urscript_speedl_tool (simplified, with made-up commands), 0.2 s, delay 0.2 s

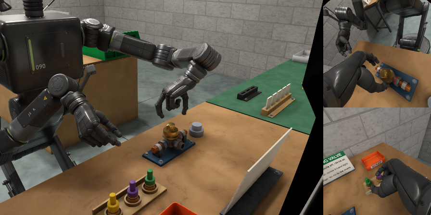R -116 402 688, 76 64 5, 6 0 -100, 19, tips 15 23 124, 15 70 125, 6 44 75, -10 40 66, -22 39 59. L 48 410 887, 0 100 0, 97 -1 25, 66, tips 15 -6 124, 24 -87 126, 7 -87 125, -10 -40 66, -21 -39 59. Base. Camera 563, 1 40 91, 100 -2 0

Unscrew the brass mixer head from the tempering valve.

right: speedl(in_tool([-0.001, 0.001, -0.001, 0.00, 0.00, 0.00]), a=5)
right: rq_move(205)
right: set_thumb([0.000, 0.000, 0.000])
right: set_index([0.000, 0.000, 0.000])
right: set_middle([0.000, 0.000, 0.000])
right: set_ring([0.000, 0.000, 0.000])
right: set_little([0.000, 0.000, 0.000])
left: speedl(in_tool([-0.002, -0.002, 0.102, 0.01, 0.00, 1.51]), a=5)
left: rq_move(80)
left: set_thumb([0.000, 0.000, 0.000])
left: set_index([0.000, 0.000, 0.000])
left: set_middle([0.000, 0.000, 0.000])
left: set_ring([0.000, 0.000, 0.000])
left: set_little([0.000, 0.000, 0.000])
set_base([0.000, 0.000, 0.00])
